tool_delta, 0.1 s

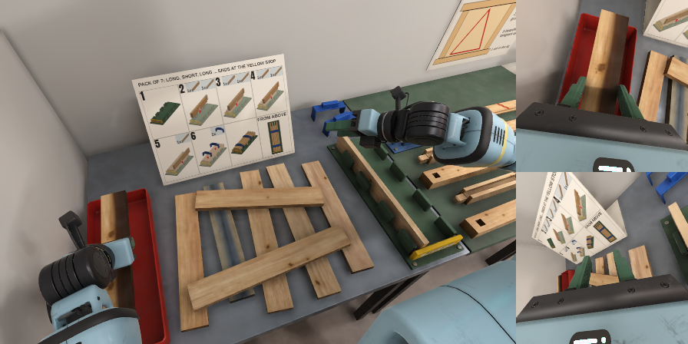R 202 498 548, -64 55 53, 75 61 26, 40. L -306 601 279, -20 78 59, 95 0 32, 57. Base. Camera 699, 1 77 64, 100 -1 0

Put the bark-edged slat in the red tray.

R500500500 L500501499500500500490
